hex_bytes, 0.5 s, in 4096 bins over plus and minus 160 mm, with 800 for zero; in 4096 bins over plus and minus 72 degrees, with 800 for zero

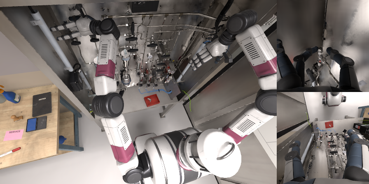R 408 493 440, 0 100 0, -97 0 -24, 126, tips 0 -75 145, 23 74 147, 0 74 147, -23 74 147. L -296 410 573, -89 18 41, 42 -1 91, 21, tips 0 19 145, 23 -103 129, 0 -20 147, -23 -103 129. Camera 1299, 8 89 45, 100 -9 0

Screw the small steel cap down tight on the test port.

8008008008008008000008008008008008008008008008008008008007EC7C07C98697FF7EFD7A8008008008008008008007F6802800800800
